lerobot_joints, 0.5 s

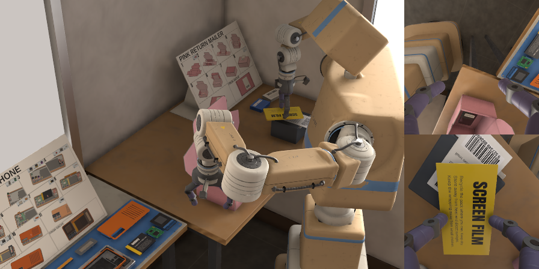R joints 66 97 -78 137 -79 -7 27, 178 -463 921, 0 0 -100, -21 98 0, 54, tips 0 -40 146, 0 31 146. L joints 102 37 -91 108 -83 14 -19, 374 204 1020, -1 -17 -99, 100 -4 0, 72, tips 0 44 146, 0 -44 146. Torso joints 547. Base. Camera 227 1471 2135, 11 -82 -57, -99 -13 0
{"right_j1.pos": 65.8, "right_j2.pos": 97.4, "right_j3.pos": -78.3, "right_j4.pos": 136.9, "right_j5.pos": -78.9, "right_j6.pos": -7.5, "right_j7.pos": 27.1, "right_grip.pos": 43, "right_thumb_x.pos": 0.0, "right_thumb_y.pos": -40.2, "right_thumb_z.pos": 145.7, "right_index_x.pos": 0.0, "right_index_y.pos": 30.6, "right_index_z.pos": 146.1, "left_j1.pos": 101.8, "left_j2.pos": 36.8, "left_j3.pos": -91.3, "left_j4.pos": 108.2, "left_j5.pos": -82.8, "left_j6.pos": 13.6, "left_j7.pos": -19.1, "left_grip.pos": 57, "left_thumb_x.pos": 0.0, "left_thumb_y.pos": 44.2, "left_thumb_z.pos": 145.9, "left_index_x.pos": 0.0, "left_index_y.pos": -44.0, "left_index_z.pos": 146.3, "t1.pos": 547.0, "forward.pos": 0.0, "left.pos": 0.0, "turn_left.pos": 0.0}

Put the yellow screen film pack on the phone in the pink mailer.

{"right_j1.pos": 79.6, "right_j2.pos": 80.7, "right_j3.pos": -88.6, "right_j4.pos": 141.2, "right_j5.pos": -85.3, "right_j6.pos": -8.3, "right_j7.pos": 35.7, "right_grip.pos": 31, "right_thumb_x.pos": 0.0, "right_thumb_y.pos": -31.8, "right_thumb_z.pos": 144.7, "right_index_x.pos": 0.0, "right_index_y.pos": 17.0, "right_index_z.pos": 142.8, "left_j1.pos": 101.7, "left_j2.pos": 36.9, "left_j3.pos": -91.3, "left_j4.pos": 108.2, "left_j5.pos": -82.7, "left_j6.pos": 13.5, "left_j7.pos": -19.2, "left_grip.pos": 57, "left_thumb_x.pos": 0.0, "left_thumb_y.pos": 44.2, "left_thumb_z.pos": 145.8, "left_index_x.pos": 0.0, "left_index_y.pos": -44.1, "left_index_z.pos": 146.2, "t1.pos": 547.5, "forward.pos": 0.1, "left.pos": 0.0, "turn_left.pos": 0.0}
